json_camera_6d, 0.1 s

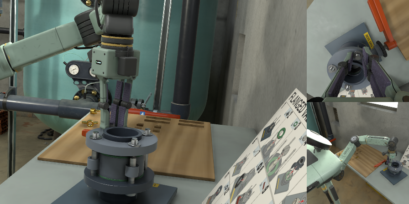R -85 38 858, -8 98 20, 73 -8 68, 22. Base. Camera 376, 8 -98 -20
{"arm": {"position": [-0.085, 0.038, 0.858], "rotation": [-0.682, -0.203, 0.702, 0.726, -0.077, 0.683], "gripper": 0.022}, "base": [0.000, 0.000, 0.000]}

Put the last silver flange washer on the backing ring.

{"arm": {"position": [-0.085, 0.038, 0.858], "rotation": [-0.682, -0.203, 0.702, 0.726, -0.077, 0.683], "gripper": 0.032}, "base": [0.000, 0.000, 0.000]}
